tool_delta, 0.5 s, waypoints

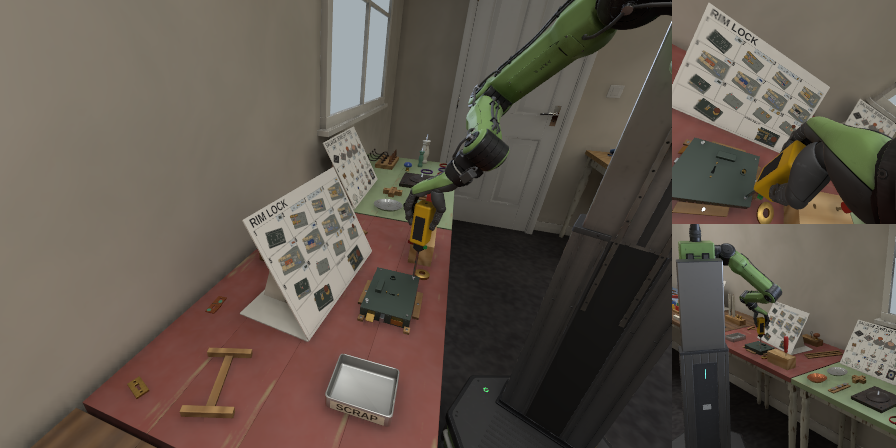R 227 347 704, 2 100 0, -79 2 62, 36, tips 15 21 124, 21 72 125, 4 72 125, -12 69 122. Base. Camera 550, 2 45 89, 100 -3 0

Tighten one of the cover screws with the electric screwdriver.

R500500508501499500485t501533488i499480494m500489496r500495498 B500500500
